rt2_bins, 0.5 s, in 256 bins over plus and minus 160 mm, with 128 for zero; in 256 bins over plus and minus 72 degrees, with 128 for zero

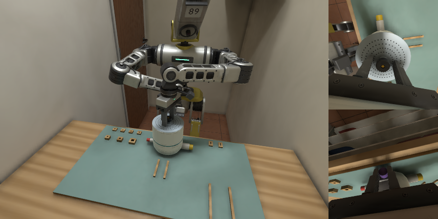R 366 -12 37, 53 -1 -84, 3 100 0, 20. L 460 -16 166, 0 0 -100, 93 -37 0, 50. Base. Camera 1036 73 583, -83 -15 -53, -19 98 1

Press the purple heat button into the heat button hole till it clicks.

0 139 128 128 128 128 128 254 128 128 128 128 128 128 138 128 128 128
